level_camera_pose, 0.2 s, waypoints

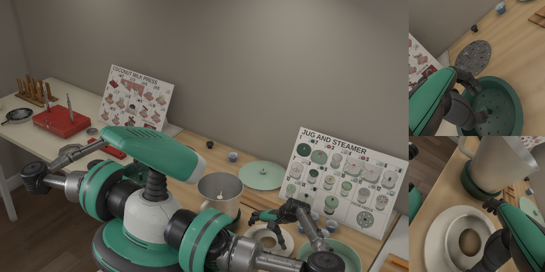R 202 1188 1190, 0 100 0, -65 0 76, 96, tips 15 -32 111, 21 125 111, 4 125 113, -12 126 109, -29 121 88. L -275 1145 1571, 0 100 -1, -59 -1 -80, 36, tips 15 -22 124, 24 -72 126, 6 -72 125, -10 -40 66, -21 -40 59. Base. Camera 1234, -1 54 84, 100 2 0
R550797548500600500435500576096t500500500i500500500m500500500r500500500l500500500 L431786643500600499441499420036t500500500i500500500m500500500r500500500l500500500 B500500500

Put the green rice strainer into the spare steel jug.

R550797548499600500436500576096t500500499i500500501l499500499 L426790647500600500440500420036i500500499 B500499500
